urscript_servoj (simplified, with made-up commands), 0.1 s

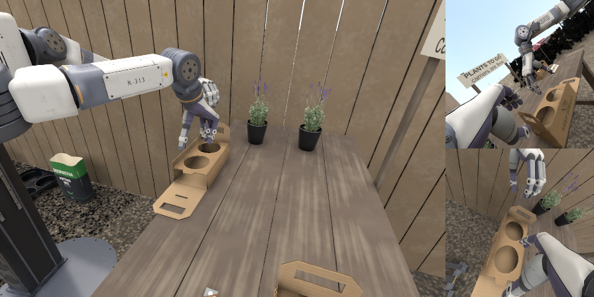R joints 85 -3 -83 56 86 -70 -10, 595 139 949, -8 -21 -97, 35 91 -22, 96, tips 16 -10 124, 24 106 124, 6 104 125, -10 40 65, -21 38 59. L joints 17 63 -8 97 116 -51 -54, 560 331 982, 35 -42 -84, -54 64 -55, 45, tips 15 -17 124, 21 -77 125, 4 -77 125, -12 -78 122, -28 -80 109. Torso joints 670. Base. Camera 793 -393 1241, -19 85 -48, 97 23 2
right: servoj([1.4880, -0.0589, -1.4428, 0.9807, 1.5047, -1.2210, -0.1830])
right: rq_move(0)
right: set_thumb([0.016, -0.010, 0.124])
right: set_index([0.024, 0.106, 0.124])
right: set_middle([0.006, 0.104, 0.125])
right: set_ring([-0.010, 0.040, 0.065])
right: set_little([-0.021, 0.038, 0.059])
left: servoj([0.2967, 1.1066, -0.1473, 1.6938, 2.0325, -0.8848, -0.9408])
left: rq_move(135)
left: set_thumb([0.015, -0.017, 0.124])
left: set_index([0.021, -0.077, 0.125])
left: set_middle([0.004, -0.077, 0.125])
left: set_ring([-0.012, -0.078, 0.122])
left: set_little([-0.028, -0.080, 0.109])
set_torso([0.670])
set_base([0.000, 0.000, 0.0000])

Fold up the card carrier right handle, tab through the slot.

right: servoj([1.4851, -0.0369, -1.4451, 1.0218, 1.4921, -1.2058, -0.1501])
right: set_thumb([0.015, -0.005, 0.124])
right: set_index([0.024, 0.100, 0.125])
right: set_middle([0.006, 0.100, 0.125])
left: set_little([-0.027, -0.080, 0.110])
set_base([0.000, 0.000, -0.0001])
